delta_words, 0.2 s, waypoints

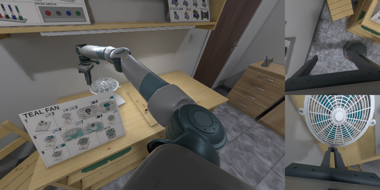R -443 433 674, -21 98 2, -8 0 -100, 15. L -567 219 -341, 0 100 0, 56 0 83, 128. Base. Head -56 40. Camera 604, 0 64 76, 100 0 0

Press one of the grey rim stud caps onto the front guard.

R left 1 down 10 close 15 L right 0 tipaway 0 B500500500
